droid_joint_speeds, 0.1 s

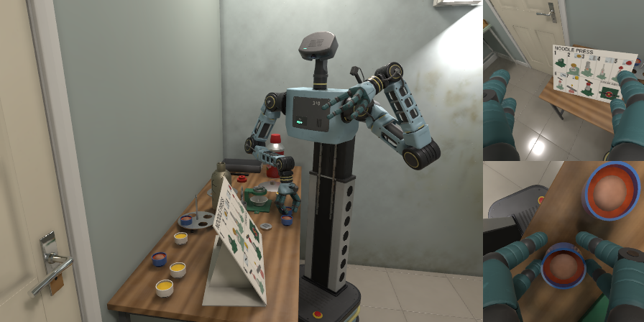R joints 4 32 -70 121 14 -80 94, 211 -26 35, 8 20 -98, 94 -35 0, 27, tips 19 -24 129, 19 20 129, -19 32 131, -19 -32 131. L joints 14 57 43 142 86 -95 97, 395 302 547, 81 -31 -50, -44 -89 -16, 112, tips 19 66 131, 19 -66 131, -19 -66 131, -19 66 131. Torso joints 784. Base. Camera 1340 841 684, -66 -70 -28, -72 69 -1

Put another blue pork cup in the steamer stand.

[0.11, 0.06, 0.03, 0.32, 0.13, -0.29, 0.06, 0.76, 0.000, 0.000, 0.000, 0.000, 0.000, 0.000, 0.000, 0.000, 0.000, 0.000, 0.000, 0.000, 0.00, 0.00, 0.00, 0.00, 0.00, 0.00, 0.00, 0.00, 0.000, 0.000, 0.000, 0.000, 0.000, 0.000, 0.000, 0.000, 0.000, 0.000, 0.000, 0.000, 0.000, 0.000, 0.000, 0.00]
